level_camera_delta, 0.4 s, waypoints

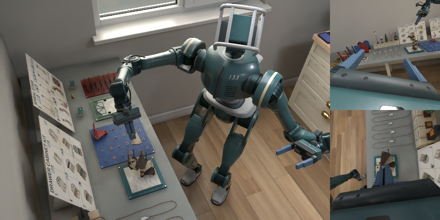R -98 1119 902, 27 83 -48, -87 0 -49, 2. L 547 1124 807, -91 7 -40, -34 41 84, 110. Base. Camera 1411, 3 73 69, 100 -4 0

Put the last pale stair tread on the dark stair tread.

R508501485500500500502 L500500500 B500500500
